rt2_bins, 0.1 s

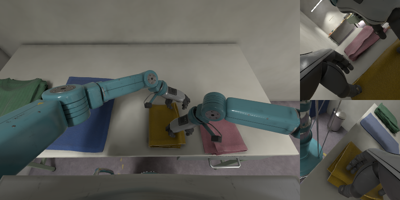R 314 -130 847, -1 -21 -98, 5 98 -21, 44, tips 15 17 124, 21 76 125, 4 76 125. L 447 -130 848, -1 -21 -98, 6 98 -21, 44, tips 15 -18 124, 21 -76 126, 4 -77 126. Base. Head 0 57. Camera 114 0 1426, 54 0 -84, 0 -100 0

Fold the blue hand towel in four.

0 128 125 130 128 128 128 138 128 128 128 128 128 128 128 128 128 128 124 130 128 128 128 138 128 128 128 128 128 128 128 128 128 128 128 128 128 128
